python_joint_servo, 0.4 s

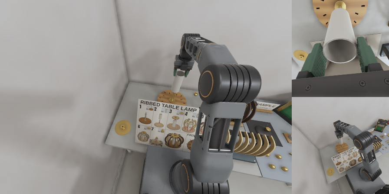R joints -7 27 78 0 74 6, 567 63 298, 0 0 -100, 2 -100 0, 55. Torso joints 476. Base. Camera 14 179 737, 61 10 -79, 17 -99 0
arm.servo_j([-0.124, 0.480, 1.363, -0.001, 1.297, 0.100])
arm.gripper.move(0.055)
torso.move(0.476)
base.move(0.000, 0.000, 0.000)

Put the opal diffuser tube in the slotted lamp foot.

arm.servo_j([-0.124, 0.555, 1.507, -0.001, 1.077, 0.100])
arm.gripper.move(0.049)
